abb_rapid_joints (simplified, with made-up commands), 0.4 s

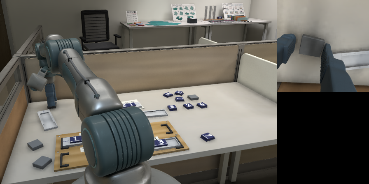R joints -5 70 34 2 82 -72, 766 72 27, -13 3 -99, -96 23 14, 53. Torso joints 60. Base. Camera -401 147 532, 84 -38 -38, -41 -91 0
MoveAbsJ [-4.8,70.4,34.5,2.4,82.3,-72.0], v10, fine, tool0;
g_MoveTo 52.7;
Set_torso [60.0];
Set_base [0.0,0.0,0.0];

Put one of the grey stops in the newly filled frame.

MoveAbsJ [-4.8,71.3,34.2,2.4,81.8,-72.0], v30, fine, tool0;
g_MoveTo 36.7;
